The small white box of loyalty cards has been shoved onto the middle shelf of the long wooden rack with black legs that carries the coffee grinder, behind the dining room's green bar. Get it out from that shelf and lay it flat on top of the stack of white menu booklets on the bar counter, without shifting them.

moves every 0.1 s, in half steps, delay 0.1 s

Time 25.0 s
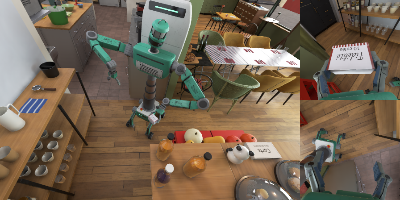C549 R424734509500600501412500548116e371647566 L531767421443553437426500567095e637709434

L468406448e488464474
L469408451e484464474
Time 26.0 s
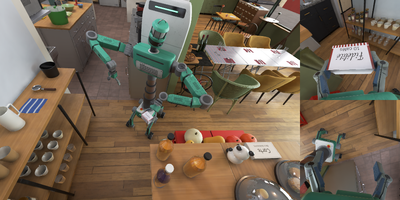C549 R424734509500600501412500548116e371647566 L513720394445553436424500565095e628688420

L467406450500498500500e466468479
L469406451
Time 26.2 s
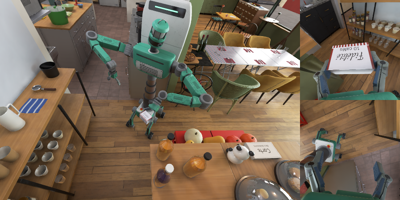C549 R424734509500600501412500548116e371647566 L510710389445553436424500565095e625684417

L469406451497498501500
L471414454
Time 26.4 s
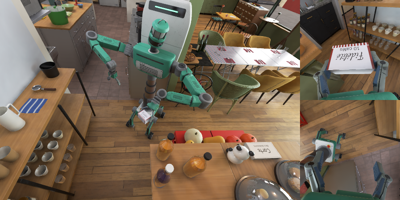C549 R424734509500600501412500548116e371647566 L506701383446554435423500564095e621680415

L475424461500498500500
L482440469
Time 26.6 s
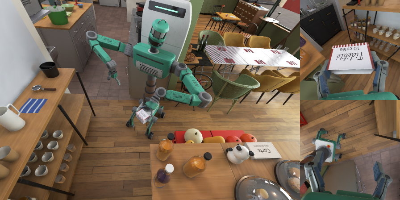C549 R424734509500600501412500548116e371647566 L503693379446553435423500564095e617676413

L487458480
L496478491
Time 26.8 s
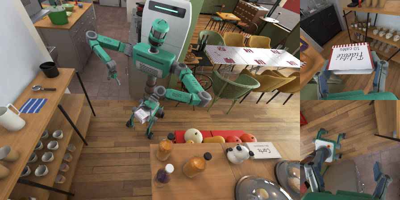C549 R424734509500600501412500548116e371647566 L501687375447554435423500563095e614672412

hold
hold
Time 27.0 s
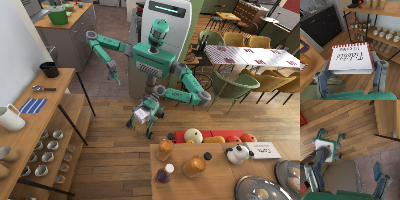C549 R424734509500600501412500548116e371647566 L501685375446554435423500563095e613671412

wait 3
L504496502
hold
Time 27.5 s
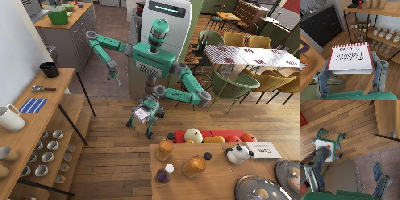C549 R424734509501600501412500548116e371647566 L501686375446553435423500563095e613671412

L504496502
hold
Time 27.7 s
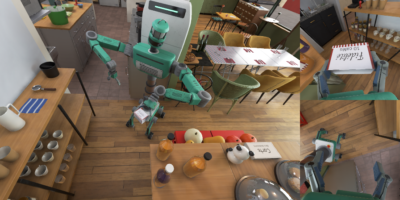C549 R424734509501600501412500548116e371647566 L501685375446553435423500563095e613671412

hold
B500501501
B500505506
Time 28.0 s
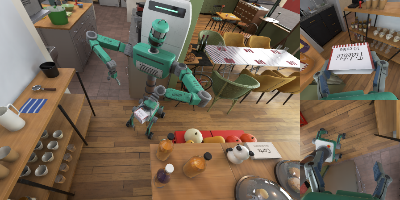C549 R424734509501600501412500548116e371647566 L501686375446553435423500563095e613671412

B499514517
B499525530
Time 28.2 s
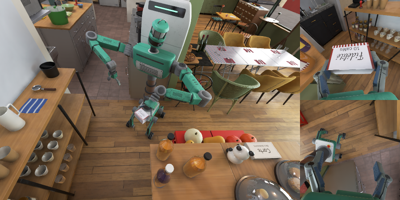C549 R425734507501600500412501547116e372647565 L503685374447553434422500562095e615671412

B498535542
B497544553
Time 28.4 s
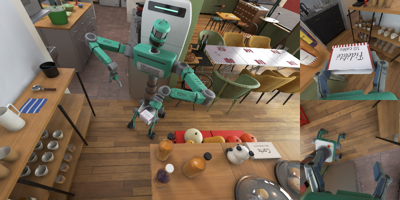C549 R431734501501600500410501543116e375647557 L515685372451553431419501558095e624671414

B496552563
B495558570
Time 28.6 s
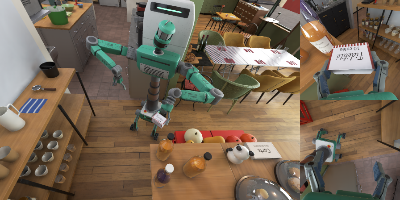C549 R444734488501600501406500535116e382646540 L539686366456554428414500552095e642671419

B495561575
B494564579
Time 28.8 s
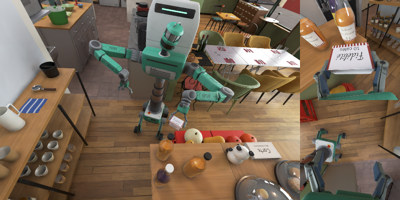C549 R462734475500600501403500525116e394646521 L569686363464553424409500543095e664672426

B493565581
B493565581
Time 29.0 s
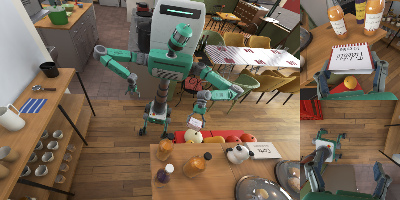C549 R482734462500600501401500514116e408646501 L601686364473553420405500532095e688671437

B494562578
L498496504 B495558573
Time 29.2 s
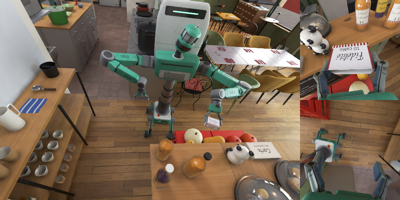C549 R503734453500600501400500502116e425647483 L633686369482553417402500521095e711671450

B495553566
B496546556
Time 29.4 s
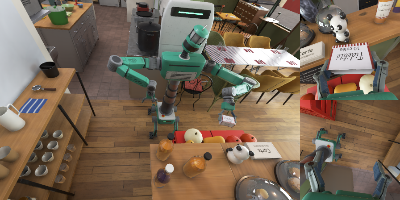C549 R524734446500600501400500492116e443647468 L662686376491553416401499510095e730671465

B497537546
B498528535
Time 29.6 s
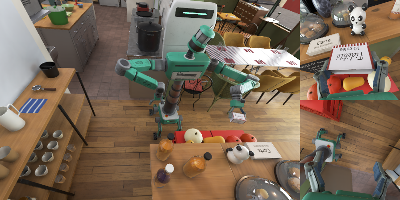C549 R540733442499600501401499484116e458647457 L683686383497553415400499503095e745671479

B499518523
hold
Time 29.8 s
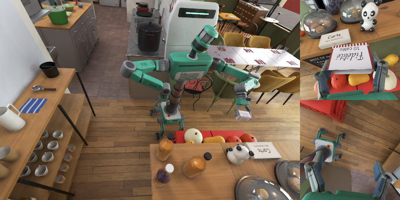C549 R549733441499600501402499479116e468647452 L694686389501553415400499498095e753671488

hold
hold
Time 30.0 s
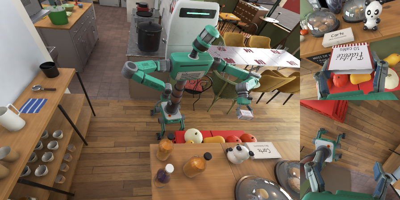C549 R550734441499600501402500479116e471648450 L696686390502553415400499497095e755671491

L507500469500498500500 B500501500
L530506436500494500500
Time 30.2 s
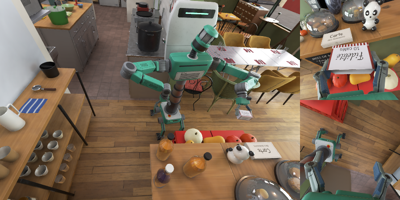C549 R548734440500600501402500479116e470648450 L694685389502553415400500497095e755671490

L544512408500492500500
L545512399498492501500
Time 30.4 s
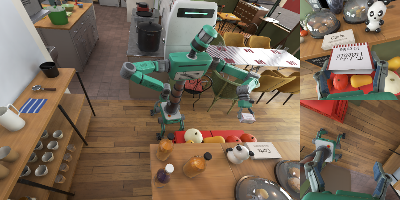C549 R549734440500600501402500479116e471647449 L698687380505554416400500495095e754671488

L541510394498492501500e455510443
L538510393497492499500e450510443
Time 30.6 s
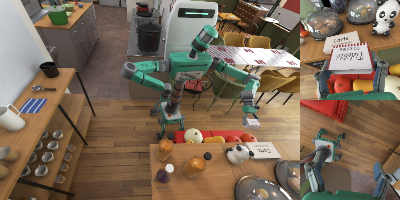C549 R550734440500600501402500478116e472647449 L703688369507554416400500492095e750671483

L538510393499492498500e442506439
L536508394499490498500e433504437
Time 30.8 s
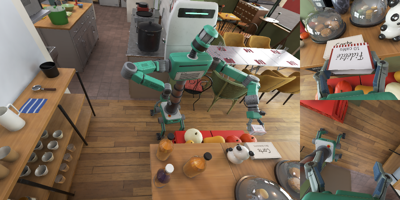C549 R550734440500600501402500478116e472647449 L707690358509554416401500489095e746672478

L535508401497490499500
L532510411497492499500
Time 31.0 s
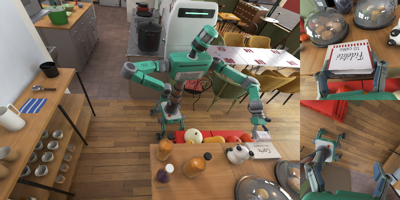C549 R550734440500600501402500479116e472647449 L711691347512554417401500486095e739672471

L525510435497494499500
L515514459
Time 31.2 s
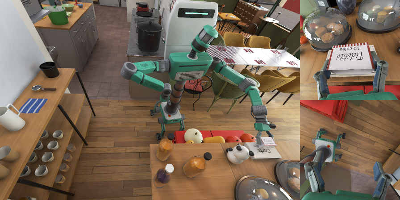C549 R550734440500600501402500478116e472647449 L714693337514554417401501483095e732672465

L509522479
L505528491
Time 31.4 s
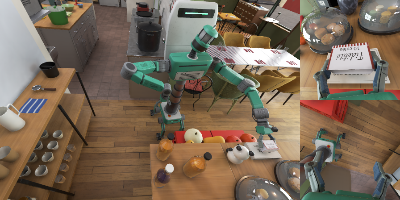C549 R549734440500600501402500478116e472647449 L715695334515554417402501482095e727673462

L505528496
L502526499
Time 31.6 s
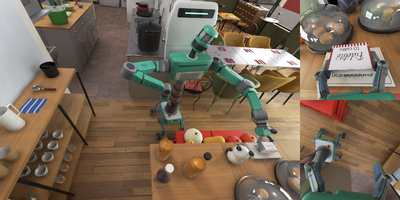C549 R549734440500600501402500478116e472647449 L715698333515553417402501482095e725674461

L501516502
hold
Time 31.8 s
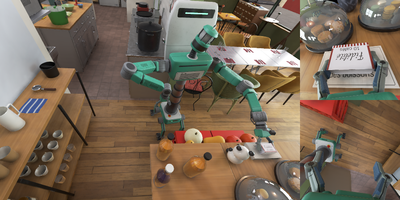C549 R549734440500600501402500478116e472647449 L715701332515553417402501482095e725675461

L502496504
hold
hold
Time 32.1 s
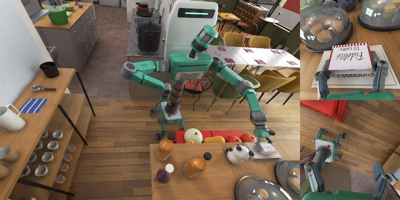C549 R549734440500600501402500479116e472647449 L716702332515553417402501482095e725676461

hold
hold
L502494506
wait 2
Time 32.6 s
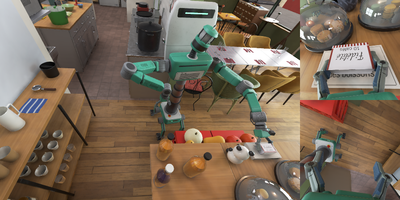C549 R549734440500600501402500479116e472647449 L716701332515553417402501482095e725676461

hold
L499498503500500500519
hold
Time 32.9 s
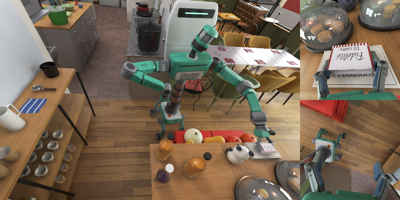C549 R549734440500600501402500479116e472647449 L716701332515553417402501482095e725676461

hold
L502496506
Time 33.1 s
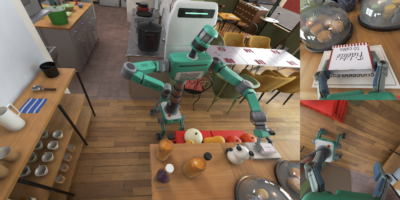C549 R549734440500600501402500479116e472647449 L715701332515553417402501483095e725676461

hold
hold
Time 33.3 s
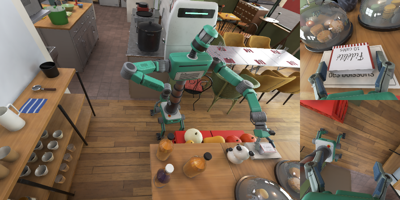C549 R549734440500600501402500479116e472647449 L715701332515553417402501482116e725676461

L500494506
L496480528
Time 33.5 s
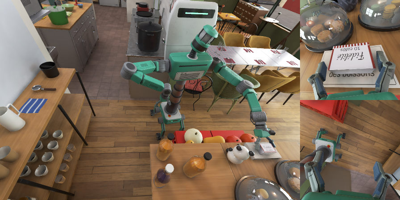C549 R549734440500600501402500479116e472647449 L716701332515553417402501482116e725676461

L492462553
L491450571
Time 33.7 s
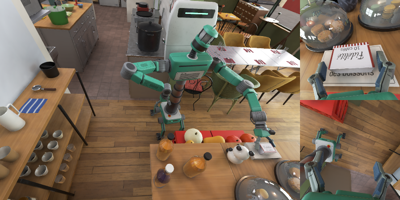C549 R549734440500600501402500478116e472647449 L715700334515553417402501482116e727675462

L488448581e554490541
L487450590
